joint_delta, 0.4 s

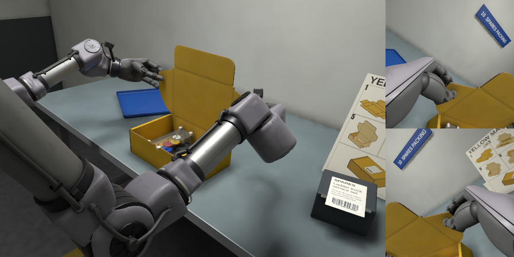R joints 20 9 90 57 -47 35, 659 -174 994, 29 92 -27, 95 -31 -3, 4, tips 15 36 125, 21 55 125, 5 55 125, -12 56 122, -30 55 109. L joints 20 8 90 56 -47 35, 658 166 994, 29 -92 -27, -95 -31 2, 6, tips 15 -35 124, 21 -56 125, 5 -55 125, -12 -58 121, -30 -56 110. Torso joints 491. Base. Camera 30 -562 1317, 65 60 -47, 69 -72 4

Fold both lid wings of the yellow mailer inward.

R500500500500500500496t502523491i499488495m500494497r500494498l501497500 L500500500500500500494t501488496i499508498m500504499r500505500l502506500 B500500500
